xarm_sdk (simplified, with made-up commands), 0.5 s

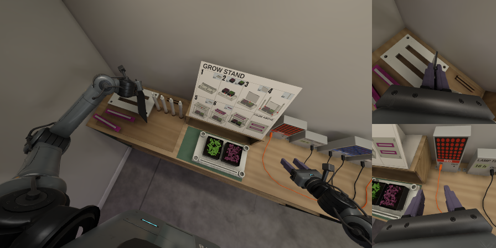R 437 -428 205, 66 24 -71, 34 -94 0, 50. L 565 453 227, 55 34 -76, 52 -86 0, 8. Base. Head 20 69. Camera 213 19 854, 34 12 -93, 34 -94 0
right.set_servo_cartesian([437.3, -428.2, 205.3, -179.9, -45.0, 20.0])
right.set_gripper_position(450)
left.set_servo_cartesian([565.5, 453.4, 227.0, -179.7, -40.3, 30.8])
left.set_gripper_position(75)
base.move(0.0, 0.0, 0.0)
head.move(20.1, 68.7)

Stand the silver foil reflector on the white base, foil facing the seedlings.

right.set_servo_cartesian([437.1, -428.2, 205.1, -180.0, -45.0, 20.0])
left.set_servo_cartesian([486.4, 350.2, 232.8, -179.8, -40.7, 11.1])
left.set_gripper_position(54)
base.move(0.0, -0.1, 0.0)
